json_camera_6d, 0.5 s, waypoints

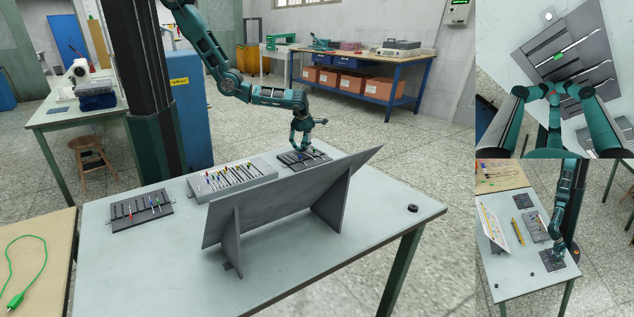R 278 -47 1130, 6 88 48, -57 42 -71, 2, tips 0 -9 152, 7 4 151, -9 5 151. Base. Camera 1375, -6 -88 -48
{"arm": {"position": [0.278, -0.047, 1.130], "rotation": [0.821, 0.231, -0.522, -0.567, 0.423, -0.706], "gripper": 0.002, "thumb": [0.000, -0.009, 0.152], "index": [0.007, 0.004, 0.151], "middle": [-0.009, 0.005, 0.151]}, "base": [0.000, 0.000, 0.000]}

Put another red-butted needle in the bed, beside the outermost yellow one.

{"arm": {"position": [0.263, -0.083, 1.105], "rotation": [0.821, 0.231, -0.522, -0.567, 0.423, -0.706], "gripper": 0.000, "thumb": [0.000, -0.003, 0.148], "index": [0.001, 0.001, 0.148], "middle": [0.000, 0.000, 0.147]}, "base": [0.000, 0.000, 0.000]}
